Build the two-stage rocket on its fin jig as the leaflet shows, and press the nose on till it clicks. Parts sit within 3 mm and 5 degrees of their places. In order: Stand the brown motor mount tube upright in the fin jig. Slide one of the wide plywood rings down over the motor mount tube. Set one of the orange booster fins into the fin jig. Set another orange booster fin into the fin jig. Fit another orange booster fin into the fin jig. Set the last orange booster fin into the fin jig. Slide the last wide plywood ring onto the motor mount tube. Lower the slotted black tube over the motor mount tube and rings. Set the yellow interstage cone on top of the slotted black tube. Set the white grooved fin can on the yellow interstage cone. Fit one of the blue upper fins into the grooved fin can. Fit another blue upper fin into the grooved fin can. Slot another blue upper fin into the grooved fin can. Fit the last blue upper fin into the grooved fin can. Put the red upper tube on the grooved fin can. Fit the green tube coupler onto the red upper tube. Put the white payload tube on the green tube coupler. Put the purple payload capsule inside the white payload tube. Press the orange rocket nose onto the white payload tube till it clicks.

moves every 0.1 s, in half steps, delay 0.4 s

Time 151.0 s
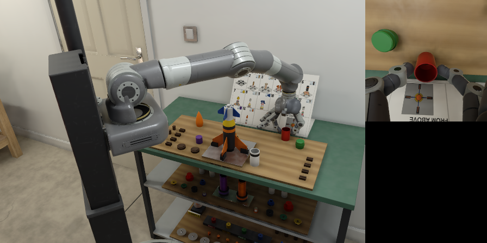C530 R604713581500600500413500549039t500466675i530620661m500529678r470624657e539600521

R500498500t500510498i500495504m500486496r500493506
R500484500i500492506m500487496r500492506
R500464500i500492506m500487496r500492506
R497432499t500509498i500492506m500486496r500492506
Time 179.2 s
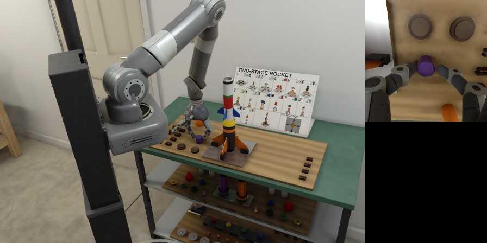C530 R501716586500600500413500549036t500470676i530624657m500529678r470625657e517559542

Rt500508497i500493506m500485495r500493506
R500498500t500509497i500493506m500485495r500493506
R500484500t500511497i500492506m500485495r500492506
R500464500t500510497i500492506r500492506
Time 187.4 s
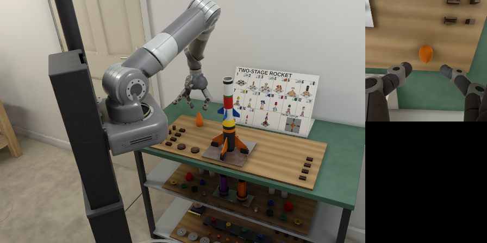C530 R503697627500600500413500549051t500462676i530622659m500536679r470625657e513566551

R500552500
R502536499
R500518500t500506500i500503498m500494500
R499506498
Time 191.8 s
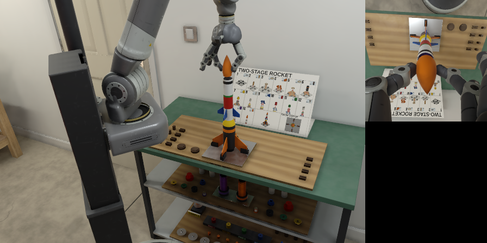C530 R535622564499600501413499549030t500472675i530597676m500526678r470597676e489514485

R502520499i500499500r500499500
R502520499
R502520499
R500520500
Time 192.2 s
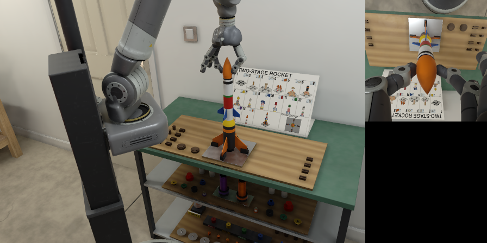C530 R535625563499600501413498549030t500473675i530596676m500526678r470596676e491515485

R500522500
R499528498
R501532497
R501532497
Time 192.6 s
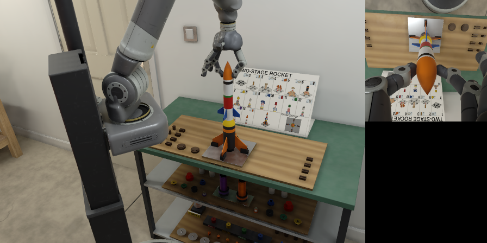C530 R535628564499600501413498550030t500473675i530595676m500526678r470595676e493516485

hold
R499520498
R499508498e506506494
R501498497
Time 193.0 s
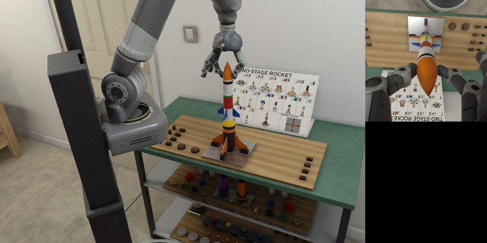C530 R535629564499600502413499549030t500474674i530595676m500527677r470595676e494516485

R499490498
R499490498
hold
R500498500
hold
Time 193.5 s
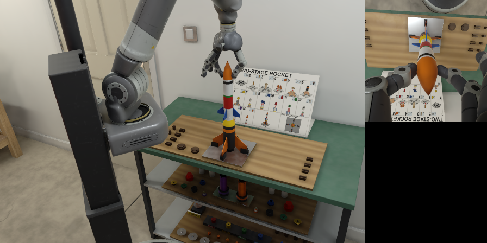C530 R535629563499600501413498549030t500474674i530595676m500527677r470595676e494516484

R500500500
R500506500
R502510499t500527489i500499500m500457479
Rt500510497i500499500m500484495
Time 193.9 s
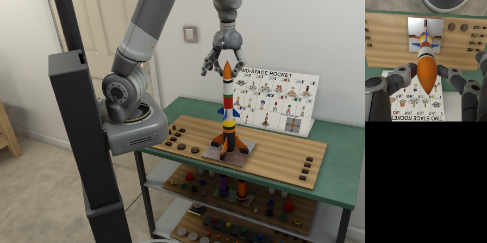C530 R535627563499600501413498549030t500474674i530595676m500527677r470595676e493516484

R500502500t500499500i500501500m500500501
Rt500498500i500501500m500501500
Rt500497500m500502500
Rt500496500m500503500
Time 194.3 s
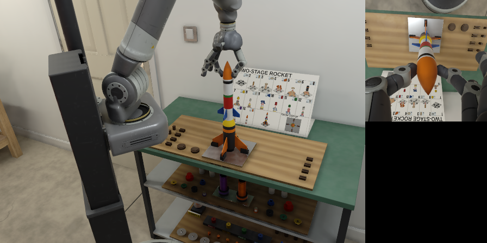C530 R536629563499600501413498549030t500473674i530595676m500527677r470595676e494516484

Rt500494501i500514492m500505500r500514493
Rt500494501i500517491r500520489
Ri500520488r500522486
Ri500515489r500516489
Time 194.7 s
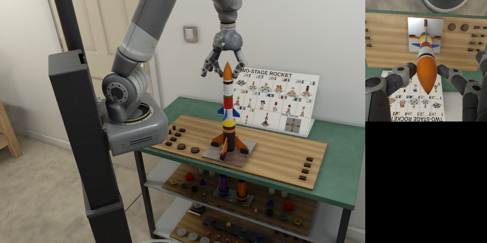C530 R536629563499600501413498549036t500470675i530596676m500530678r470595676e494516484

R500498500t500495500i500510492m500504500r500511491
R499484498t500488500i500508493m500511500
R499466498r500503497
R500440500r500502498
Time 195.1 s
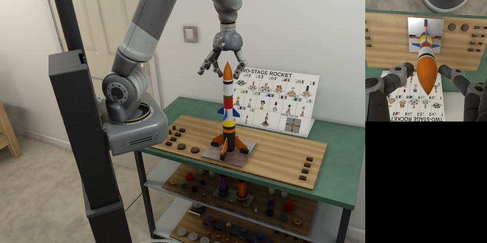C530 R535629563499600501413498549046t500465676i530615665m500534678r470615664e494516485

R499420498
R492414486
R485422476
R485452476
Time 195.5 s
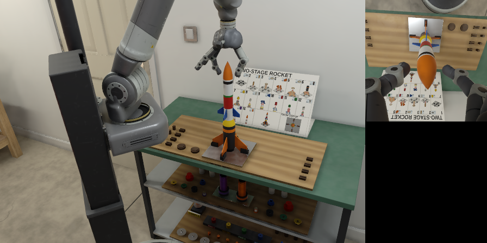C530 R535624563499600501413498549065t500455676i530624658m500544678r470623658e490514484

R489482481
R493496483e468490508
R493496483e466490509
R489494483
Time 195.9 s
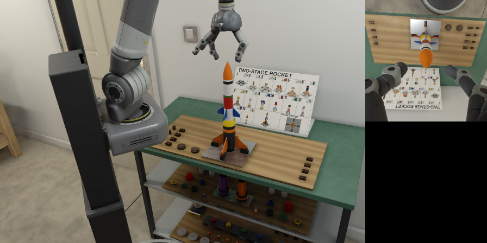C530 R534608561499600502413498549069t500453676i530624657m500545678r470624657e479509483

R490494482
R493496483
R491496484e469494510
R490496485e472496504
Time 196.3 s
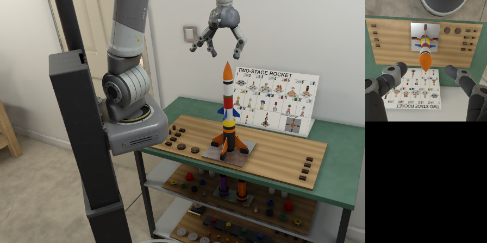C530 R531605556499600501413498549069t500453676i530624657m500545678r470624657e468506485

R489496481
R488496474
R487494473
R493494483
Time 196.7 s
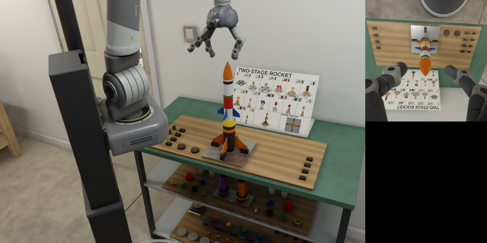C530 R530604554499600501413498549069t500453676i530624657m500545678r470624657e462505487

R495498496
hold
hold
hold
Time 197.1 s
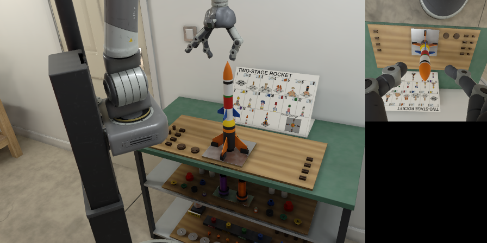C530 R527603548499600502413498549069t500453676i530624657m500545678r470624657e463506478

hold
hold
hold
hold
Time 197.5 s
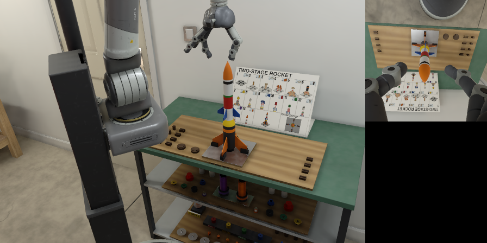C530 R527603548499600501413498549069t500453676i530624657m500545678r470624657e463506478

hold
hold
hold
hold
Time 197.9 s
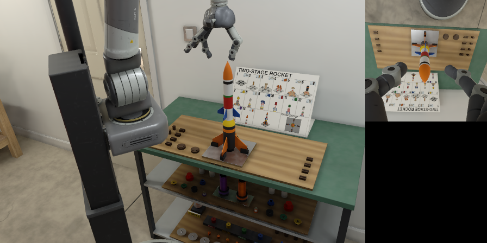C530 R527603548499600501413498549069t500453676i530624657m500545678r470624657e463506478

hold
hold
hold
hold
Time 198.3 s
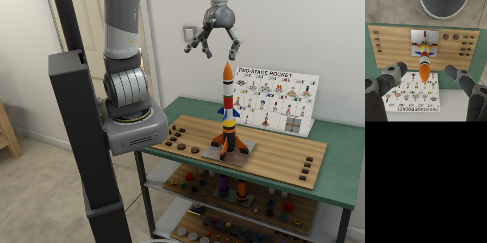C530 R527603548499600501413498549069t500453676i530624657m500545678r470624657e463506478

hold
hold
hold
hold
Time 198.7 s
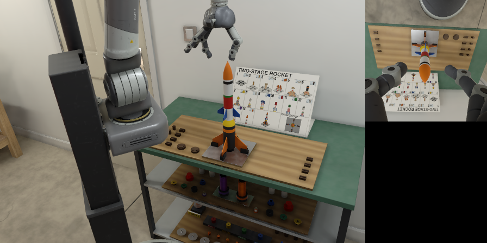C530 R527603548499600501413498549069t500453676i530624657m500545678r470624657e463506478

done
